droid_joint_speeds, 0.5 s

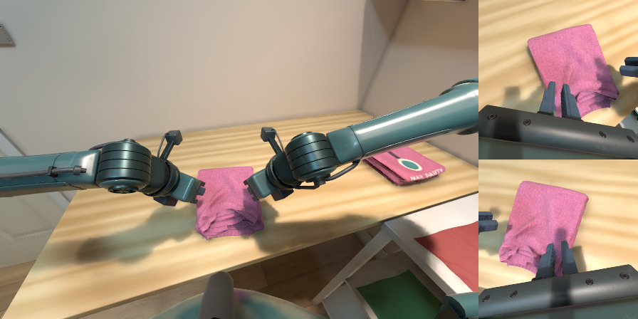R joints 118 39 -118 134 -116 55 -106, 410 -76 871, 48 27 -83, 50 -87 1, 12. L joints 90 45 -90 133 60 -70 60, 418 71 870, 49 -32 -81, -54 -84 1, 12. Torso joints 265. Base. Camera 115 -8 1204, 78 -7 -63, -9 -100 0

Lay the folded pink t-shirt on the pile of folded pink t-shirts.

[-0.03, -0.13, 0.03, -0.54, 0.76, -0.12, -1.09, 0.91, 0.07, -0.17, 0.03, -0.54, 0.63, 0.05, -0.90, 0.92, 0.000, 0.000, 0.000, 0.000]
